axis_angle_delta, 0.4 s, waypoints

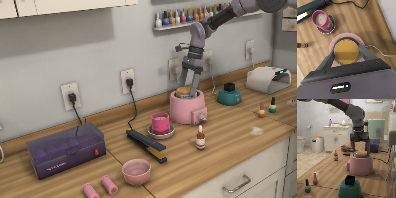R 280 -630 138, 28 -6 -96, -21 -98 0, 91. Camera 1016 261 553, -48 -80 -36, -84 54 -8

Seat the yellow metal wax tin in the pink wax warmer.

position: 0.0 0.0 -0.5; rotation: -0.39 -0.10 -0.92 0.5; gripper: 7.3
